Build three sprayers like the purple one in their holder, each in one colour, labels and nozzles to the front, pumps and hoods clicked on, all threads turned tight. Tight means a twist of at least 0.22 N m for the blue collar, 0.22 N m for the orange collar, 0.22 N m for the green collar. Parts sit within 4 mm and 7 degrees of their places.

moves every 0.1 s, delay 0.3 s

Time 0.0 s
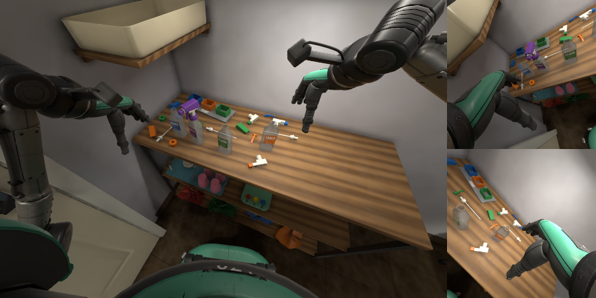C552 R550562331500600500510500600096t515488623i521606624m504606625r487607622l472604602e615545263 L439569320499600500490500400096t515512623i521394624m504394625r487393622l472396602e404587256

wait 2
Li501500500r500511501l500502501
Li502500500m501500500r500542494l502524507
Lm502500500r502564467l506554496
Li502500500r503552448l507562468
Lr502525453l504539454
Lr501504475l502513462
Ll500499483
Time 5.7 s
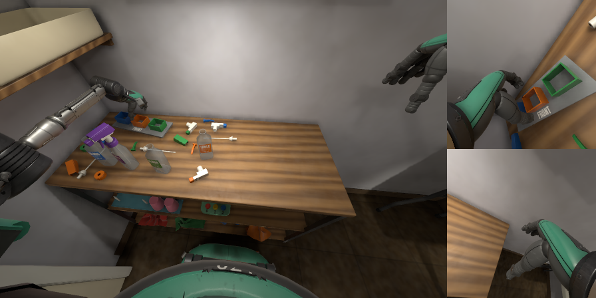C552 R598545328501600500527499596096t515488623i521606624m504606625r487607622l472604602e628533235 L395609395467594507473498404072t515497625i524410626m507410625r490460566l478461560e399555285

R500500500
hold
L499505500
L499512502500500499500
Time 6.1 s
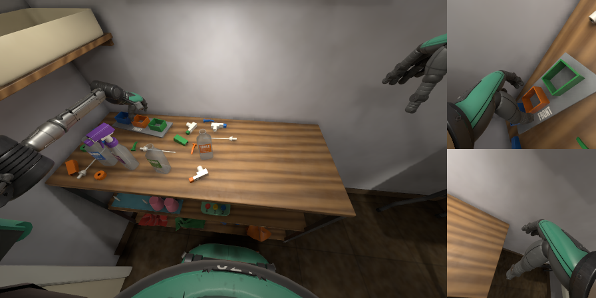C552 R598545328501600500527499596096t515488623i521606624m504606625r487607622l472604602e627533235 L394611396467594510471500404072t515497625i524410626m507410625r490460566l478461560e399556285

L498518503
L496520503
L494520502
L493518502
L496512501
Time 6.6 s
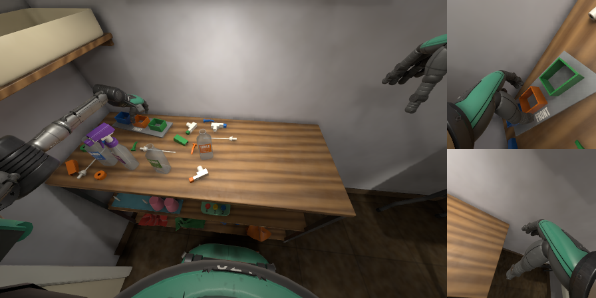C552 R598545328501600500527499596096t515488623i521606624m504606625r487607622l472604602e627533235 L393616396468594510471500404072t515497625i524410626m507410625r490460566l478461560e402558286

L498505500
hold
Lm500501500
Lt500496500i500504500m500505500
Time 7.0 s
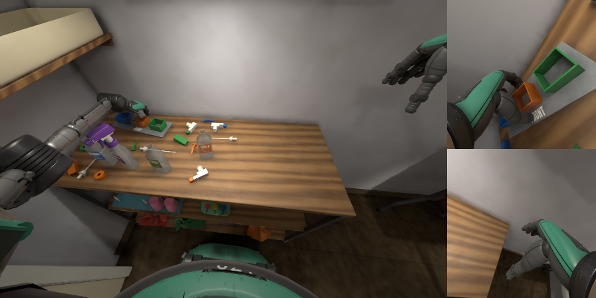C552 R598545328501600500527499596096t515488623i521606624m504606625r487607622l472604602e627533235 L391623397468594510471500404072t515497625i524410626m507410625r490460566l478461560e405559288

hold
Lt500496500i500504500m500505500
Lt500496500i500504500m500505500
Lt500496500i500504500m500505500
Lt500496500i500504500m500505500
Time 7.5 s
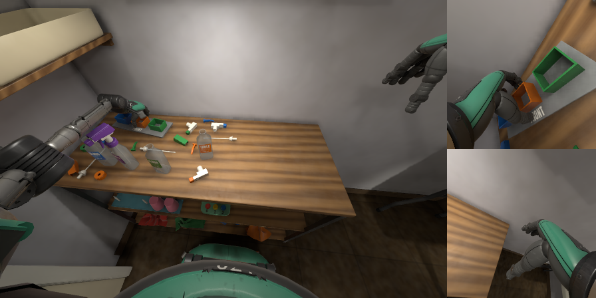C552 R598545328501600500527499596096t515488623i521606624m504606625r487607622l472604602e627533235 L391623397468594510471500404065t515494625i524413626m507414625r490460566l478461560e405559288

Lt500496500i500504500m500505500
Lt500496500i500505500m500505500
Lt500496500i500505500m500501500
Lt500496500i500505500
